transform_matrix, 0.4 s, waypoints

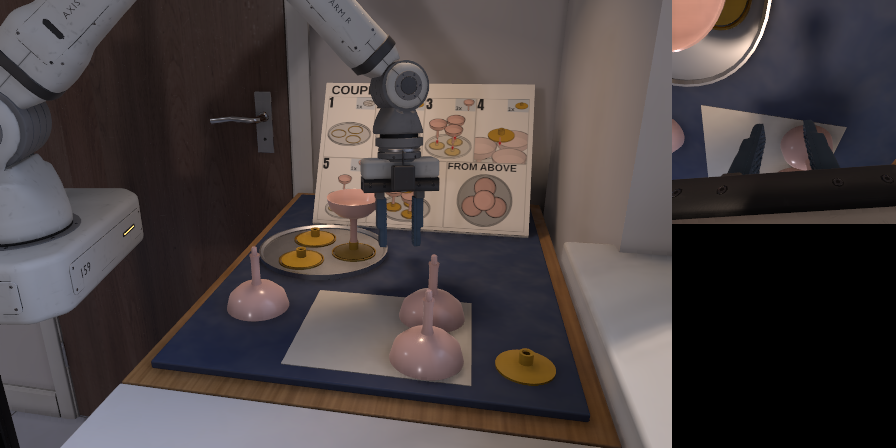R 625 42 96, 2 -17 -99, 99 11 0, 40. Camera 582 -761 422, -6 93 -35, 100 6 -2
matrix: -0.113 0.993 0.016 0.625 0.979 0.114 -0.170 0.042 -0.171 -0.004 -0.985 0.096; gripper: 0.040

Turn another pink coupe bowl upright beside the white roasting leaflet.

matrix: -0.075 0.995 0.063 0.651 0.775 0.098 -0.625 0.016 -0.628 0.002 -0.778 0.106
